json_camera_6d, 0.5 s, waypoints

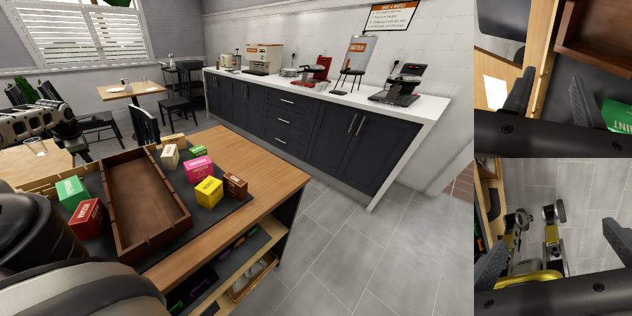R 291 158 129, 0 81 58, 81 34 -47, 110. L -568 -11 640, -25 57 78, 58 74 -35, 41. Base. Head 35 35. Camera 470, 0 -81 -58
{"right": {"position": [0.291, 0.158, 0.129], "rotation": [0.580, -0.473, 0.664, 0.815, 0.338, -0.471], "gripper": 0.110}, "left": {"position": [-0.568, -0.011, 0.640], "rotation": [0.773, -0.366, 0.518, 0.582, 0.735, -0.348], "gripper": 0.041}, "base": [0.000, 0.000, 0.000], "head": [0.618, 0.619]}

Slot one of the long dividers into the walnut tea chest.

{"right": {"position": [0.291, 0.158, 0.130], "rotation": [0.580, -0.472, 0.664, 0.815, 0.338, -0.471], "gripper": 0.110}, "left": {"position": [-0.588, 0.026, 0.695], "rotation": [0.773, -0.366, 0.518, 0.584, 0.729, -0.358], "gripper": 0.041}, "base": [0.000, 0.000, 0.000], "head": [0.618, 0.619]}
